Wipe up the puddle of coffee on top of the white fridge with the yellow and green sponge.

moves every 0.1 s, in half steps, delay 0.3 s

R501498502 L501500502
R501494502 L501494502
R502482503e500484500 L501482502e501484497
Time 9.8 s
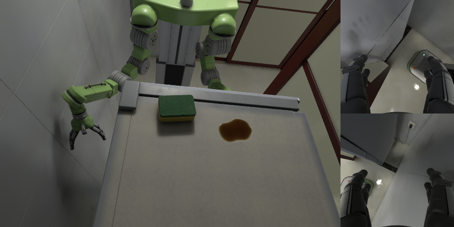C558 R419737353505594465410490459126t518426647i518574647m482574647r482426647e450718432 L576762385465591479445498584126t518574647i518426647m482426647r482574647e580737466

R502466503e500468500 L502466503e502468499
R502452503e499456498 L502454503e501458497
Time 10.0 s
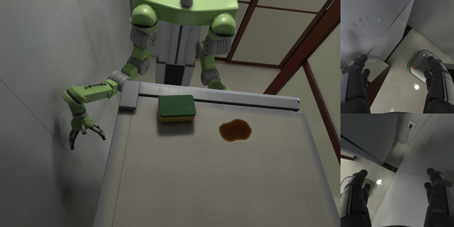C558 R419737353505594465410490459126t518426647i518574647m482574647r482426647e450718432 L576762385465592479445498584126t518574647i518426647m482426647r482574647e580737466

R502446503e498452497 L502448503e501454497
R501448502e499452498 L501450502e501454497
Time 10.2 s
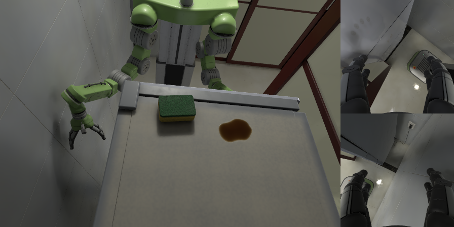C558 R419735353505594465410490459126t518426647i518574647m482574647r482426647e450717432 L576760384465592479445498584126t518574647i518426647m482426647r482574647e581735465

R501452502e499452498 L501452502e501454497
R501454502e500456500 L501456502e500456500
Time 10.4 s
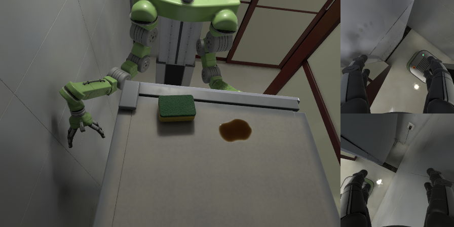C558 R419729353505594465410490459126t518426647i518574647m482574647r482426647e450712432 L576754385465592479445498584126t518574647i518426647m482426647r482574647e581731465

R501454502e499456498 L501456502e500456500
R502456503e500458500 L501458502e500456500
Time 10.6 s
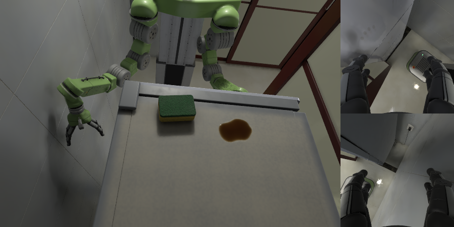C558 R419725353505594465410490459126t518426647i518574647m482574647r482426647e449706432 L576750385465592479445498584126t518574647i518426647m482426647r482574647e581726465

R501464504e501464502 L501464502e500460500
R501478504e500478500 L502478503e498474501
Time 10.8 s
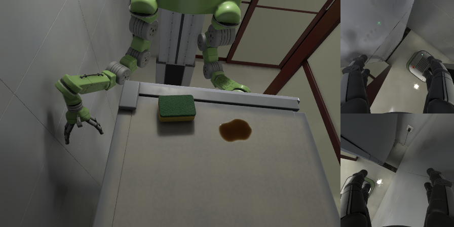C558 R419719353505594465410490459126t518426647i518574647m482574647r482426647e449701432 L576744385465592479445498584126t518574647i518426647m482426647r482574647e581721465

Re501490502
hold
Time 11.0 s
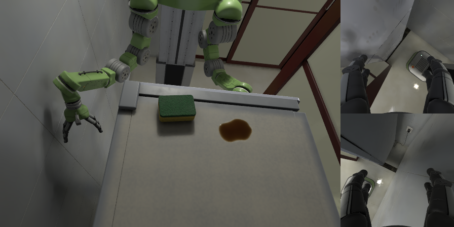C558 R419715353505594465410490459126t518426647i518574647m482574647r482426647e449697432 L576739384465592479445498584126t518574647i518426647m482426647r482574647e581716465

hold
hold
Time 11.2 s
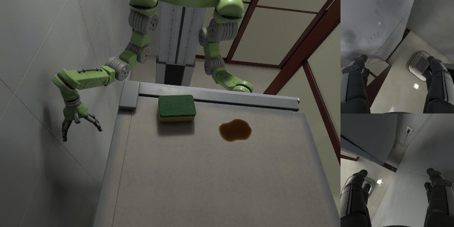C558 R419713353505594465410490459126t518426647i518574647m482574647r482426647e450694432 L576738385465592479445498584126t518574647i518426647m482426647r482574647e581712466

hold
R511480502496498501500
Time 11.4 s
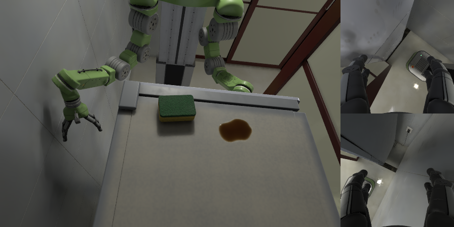C558 R419713353505594465410490459126t518426647i518574647m482574647r482426647e450694432 L576738385465592479445498584126t518574647i518426647m482426647r482574647e580712466

R521460503493494500500
R532436505488488501500
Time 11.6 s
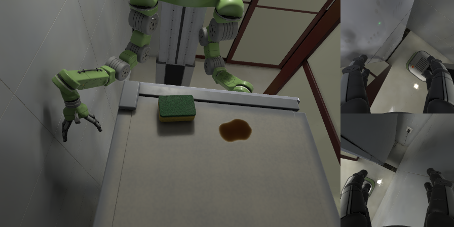C558 R419713353505594465410490459126t518426647i518574647m482574647r482426647e450694432 L576738384465592479445498584126t518574647i518426647m482426647r482574647e580712466

R541416506483484500500
R544404508479482497500e505470507
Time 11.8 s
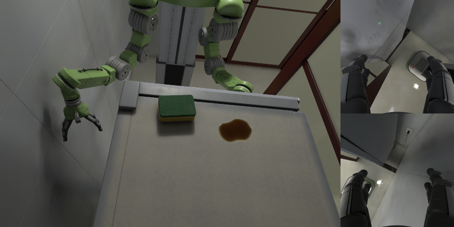C558 R419712353506593464410489458126t518426647i518574647m482574647r482426647e450693432 L576738384465592479445498584126t518574647i518426647m482426647r482574647e580712466

R543398510479482497500e502462511 Le501502497
R538396513478482496500
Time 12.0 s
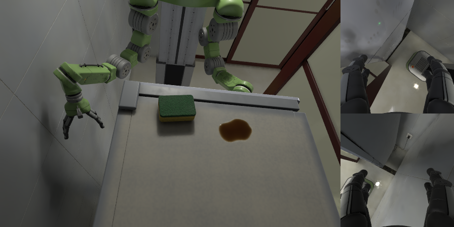C558 R424703353507591459412486454126t518426647i518574647m482574647r482426647e451691433 L576738384465592479445498584126t518574647i518426647m482426647r482574647e580712466

R536396514477482494500
R534396518477482494500 L499500503
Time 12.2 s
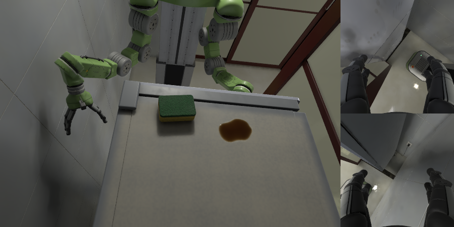C558 R428693354511587452415483449126t518426647i518574647m482574647r482426647e452688434 L576738385465592479445498584126t518574647i518426647m482426647r482574647e580712466

R534396518478482493500
R535396520478482493500e488464501
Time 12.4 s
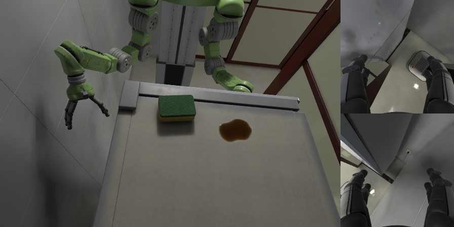C558 R433681354515583446419480446126t518426647i518574647m482574647r482426647e452683436 L576738385465592479445498584126t518574647i518426647m482426647r482574647e581712466

R536396521479484495500e486470493
R538398520482488495500e491462494 Le501502497
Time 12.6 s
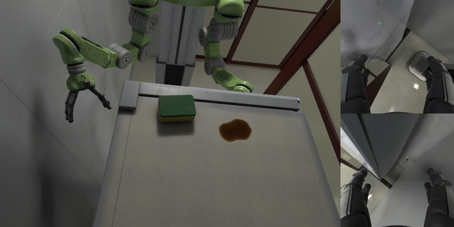C558 R436670356521578440422476442126t518426647i518574647m482574647r482426647e452679438 L576738385465592479445498584126t518574647i518426647m482426647r482574647e580712466

R541398521482490495500e494458495
R545400520485492496500
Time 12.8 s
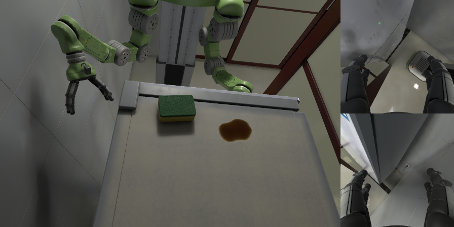C558 R440659358526572436425473439126t518426647i518574647m482574647r482426647e451674438 L576738385465592479445498584126t518574647i518426647m482426647r482574647e580713466

R550402519487494495500
R556404515491496494500
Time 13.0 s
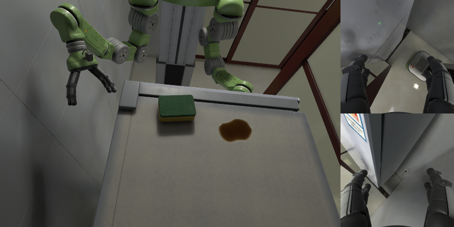C558 R444648359530567433427470438126t518426647i518574647m482574647r482426647e450670438 L576738385465592479445498584126t518574647i518426647m482426647r482574647e581713466

R560406510493500493500e508450473
R564408505494504492500
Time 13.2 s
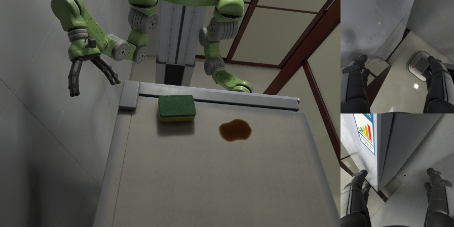C558 R449637361533563430429468438126t518426647i518574647m482574647r482426647e450665437 L576738385465592479445498584126t518574647i518426647m482426647r482574647e581713466

R568412500498508489500
R574416495504514488500
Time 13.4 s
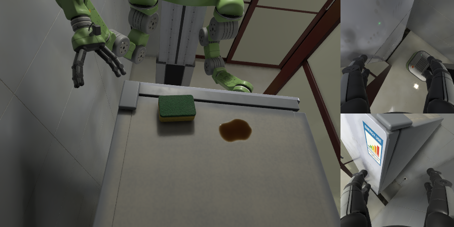C558 R455626362535561429429468438126t518426647i518574647m482574647r482426647e451659437 L576738385465592479445498584126t518574647i518426647m482426647r482574647e581713466

R580418494505520487500
R585426493506526484500
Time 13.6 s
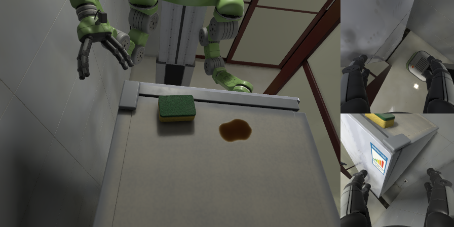C558 R462617362536558427426470440126t518426647i518574647m482574647r482426647e453653434 L576738385465592479445498584126t518574647i518426647m482426647r482574647e581713466

R586434492509530482500
R585442493512530482500
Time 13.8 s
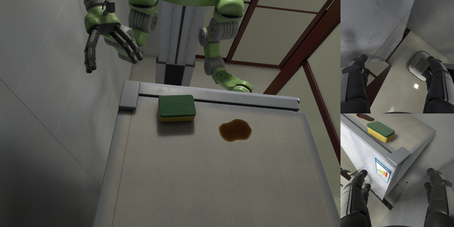C558 R470608361534559427421475443126t518426647i518574647m482574647r482426647e458645432 L576738384466592479445498584126t518574647i518426647m482426647r482574647e581713466

R581450495513530487500
R578458500514530488500
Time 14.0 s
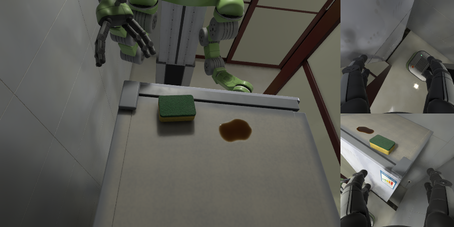C558 R479600359530559425415482451126t518426647i518574647m482574647r482426647e464638431 L576738385466592479445498584126t518574647i518426647m482426647r482574647e580713466

R572464507512530489500
R557472509509524492500
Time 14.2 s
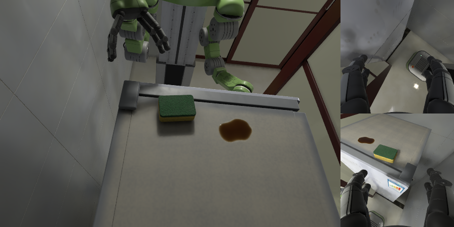C558 R486596358527561425410488458126t518426647i518574647m482574647r482426647e472630431 L576738385466592479445498584126t518574647i518426647m482426647r482574647e580713466

R540482509505516494500
R519492506
